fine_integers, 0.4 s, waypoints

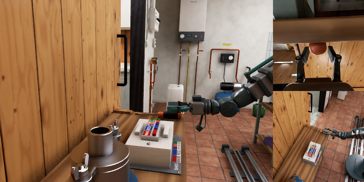R 664 7 52, 100 1 -6, -1 100 0, 58. Camera 629 918 309, 19 -96 -21, -98 -20 2
66395,702,5238,-95,16344,70,5822

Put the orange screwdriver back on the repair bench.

68837,621,10657,-125,17364,107,5825
